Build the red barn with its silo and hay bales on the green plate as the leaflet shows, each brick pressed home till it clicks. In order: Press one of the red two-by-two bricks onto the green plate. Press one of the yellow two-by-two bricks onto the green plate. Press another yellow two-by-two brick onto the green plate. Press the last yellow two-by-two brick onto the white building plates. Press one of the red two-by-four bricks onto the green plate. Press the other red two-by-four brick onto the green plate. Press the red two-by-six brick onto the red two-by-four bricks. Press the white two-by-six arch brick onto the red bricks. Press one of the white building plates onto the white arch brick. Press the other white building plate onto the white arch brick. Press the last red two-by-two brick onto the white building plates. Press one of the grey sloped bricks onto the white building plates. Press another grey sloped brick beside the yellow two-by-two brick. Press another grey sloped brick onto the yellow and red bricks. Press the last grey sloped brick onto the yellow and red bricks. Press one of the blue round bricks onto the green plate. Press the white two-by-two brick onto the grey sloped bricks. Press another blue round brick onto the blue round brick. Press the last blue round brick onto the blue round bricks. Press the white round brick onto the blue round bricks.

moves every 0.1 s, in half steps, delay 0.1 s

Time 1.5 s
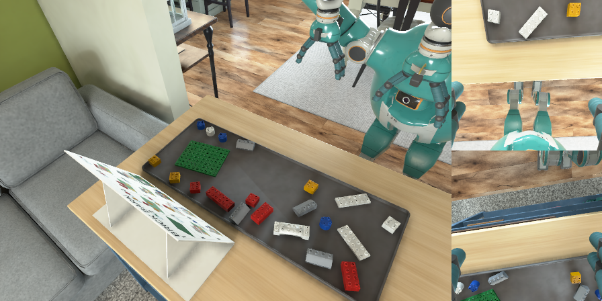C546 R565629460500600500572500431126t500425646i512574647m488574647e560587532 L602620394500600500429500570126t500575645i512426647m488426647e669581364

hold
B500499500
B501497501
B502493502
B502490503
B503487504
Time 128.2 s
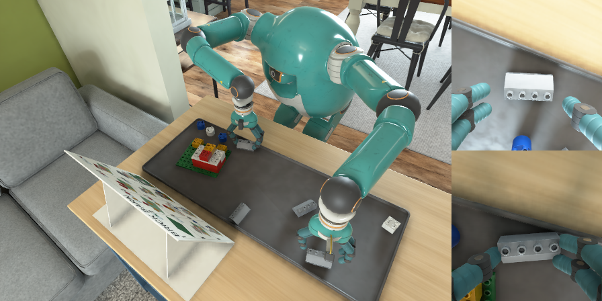C546 R505687437500600500596500471054t500466645i512540646m488535646e462618499 L545678332500600500406500533076t500547646i512454647m488455647e594618389

R491502484501500502500t500533488
R493502488
hold
hold
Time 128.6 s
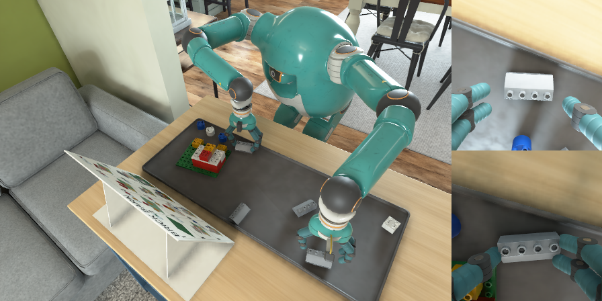C546 R503687435500600500596500472054t500466645i512540646m488535646e463619498 L545678332500600500406500533076t500547646i512454647m488455647e594618389

hold
R499508498500498500500t500518496i500484498m500486498
R503512497498496501500t500499500i500499500m500499500
Rt500499500i500501500m500502500
R502508499t500498500i500503500m500504500
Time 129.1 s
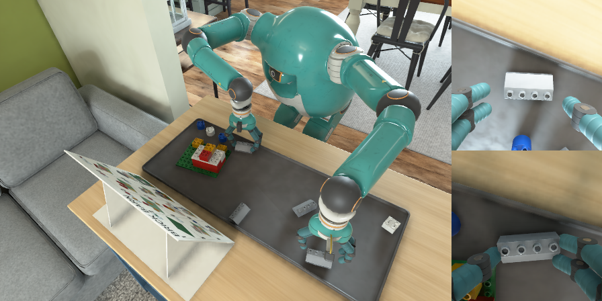C546 R503687435500600499596500473056t500464645i512540646m488534646e463619498 L544678332500600500406500533076t500547646i512454647m488455647e594618389

R503506501503500501500t500498500i500505500m500506501
Rt500493500i500507500m500510501
Rt500492500i500503500m500511501
Ri500500501
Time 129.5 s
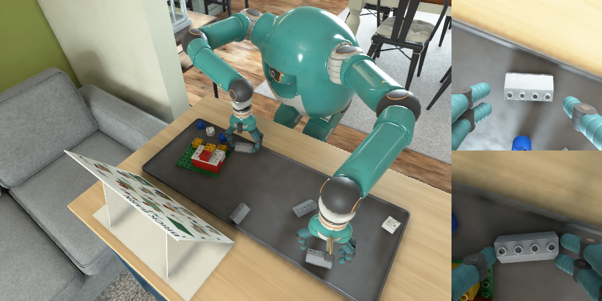C546 R504688435500600500596500473065t500460645i512544646m488539646e464620498 L545678332500600500406500533076t500547646i512454647m488455647e594618389

Rt500505500i500495500m500496500
R500500500500496500500t500505500i500495500m500495500
R501500502500492500500t500506500i500495500
R501502502500492500500t500505500i500495500m500495500
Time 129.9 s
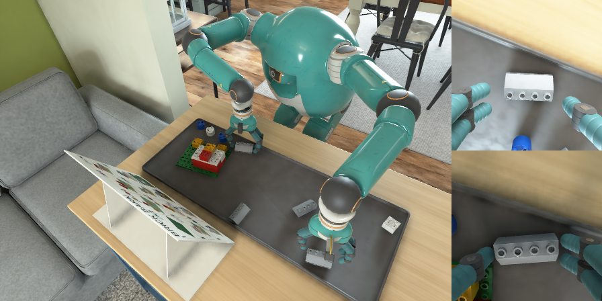C546 R504688435500600500597500475066t500459645i512542646m488542647e464620498 L544678332500600500406500533076t500547646i512454647m488455647e594618389

Rt500505500i500495500m500495500
R500502500t500500501i500499500m500495500
Rt500512498i500491499m500491499
Rt500526494i500481497m500481497
Rt500536488i500472494m500473494
R500500500
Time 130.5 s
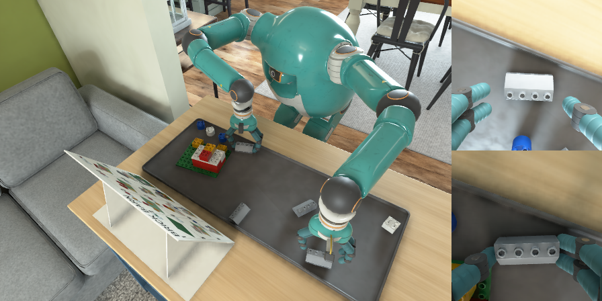C546 R504688435500600500598500478058t500463645i512538646m488538647e463620498 L544678332500600500406500533076t500547646i512454647m488455647e594618389

R500492500t500536488i500471493m500471493
R500480500t500535488
R499462498500502500500
R495452498500508500500e504470505
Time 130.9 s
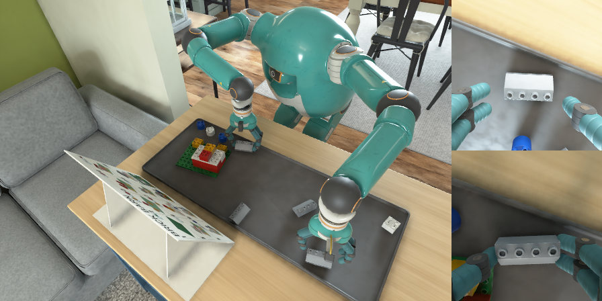C546 R504685435500600500598500478057t500464645i512538646m488538646e464619498 L544678332500600500406500533076t500547646i512454647m488455647e594618389

R482452494500524500500e501470508
R470458491500540500500e499474509
R457462485499560498500e497478510
R445466482500574500500e499480509
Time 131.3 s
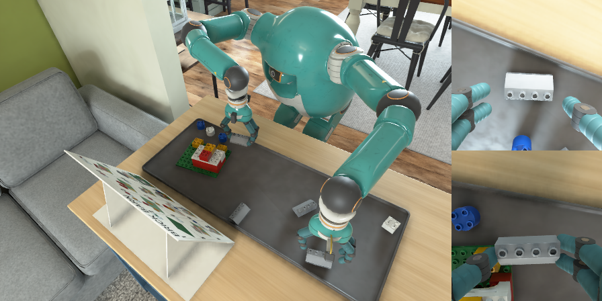C546 R499675433500600500590500457057t500464645i512538646m488538646e464613499 L544678332500600500406500533076t500547646i512454647m488455647e594618389

R440466479500582500500e502486504
R437464478500584500500e503486503
R438474480500584500500e506488500
R437480478500584500500e509492496
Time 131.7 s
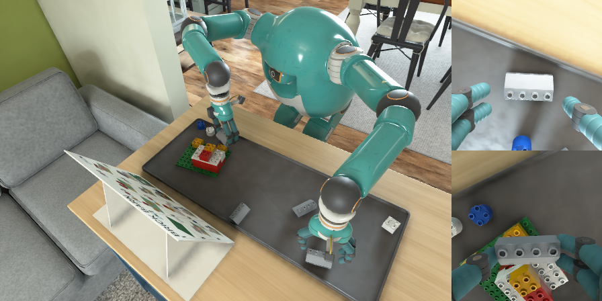C546 R486668429500600501549501413057t500464645i512538646m488538646e464610500 L544678332500600500406500533076t500547646i512454647m488455647e594618389

R440490479500584500500e510500492
R440496479500582500500e511504489
R442500480500576500500
R449502482500566500500
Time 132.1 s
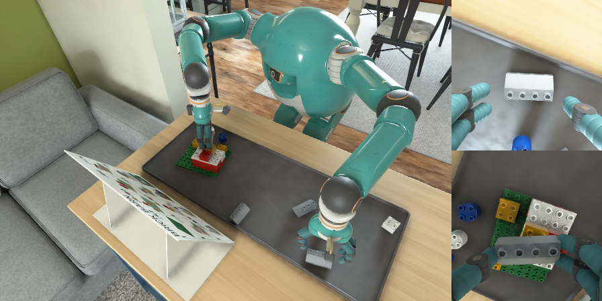C546 R473667424501600501489502401057t500464645i512538646m488538646e466609499 L544678332500600500406500533076t500547646i512454647m488455647e594618389

R463508489500548500500
R478512494501530502500
R490508496499514503500
hold
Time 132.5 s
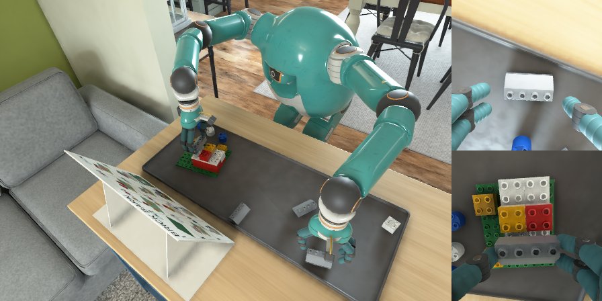C546 R466668422501600502457502410057t500464645i512538646m488538646e468612496 L544678332500600500406500533076t500547646i512454647m488455647e594618389

R500500500
R500500500500500500500
hold
hold
R500508504499496498500 L498524501
